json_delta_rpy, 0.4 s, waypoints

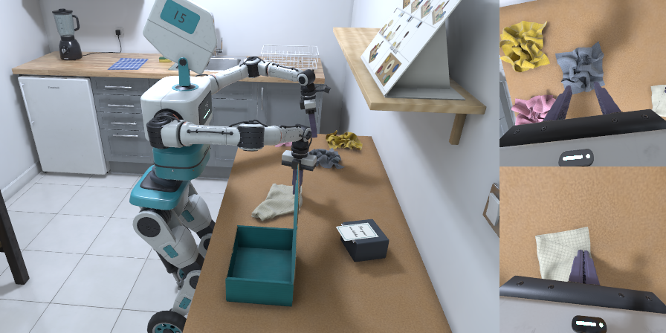R 516 -30 814, -1 0 -100, 96 -28 -1, 3. L 578 297 943, 20 1 -98, 3 -100 0, 56. Base. Camera 515 -1454 1673, -12 88 -47, 99 14 0

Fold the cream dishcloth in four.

{"right": {"position": {"x": -3.5, "y": 1.5, "z": 23.7}, "rotation": {"roll": -0.4, "pitch": -0.3, "yaw": 1.4}, "grip": 0.00}, "left": {"position": {"x": 0.2, "y": -0.1, "z": -0.1}}}
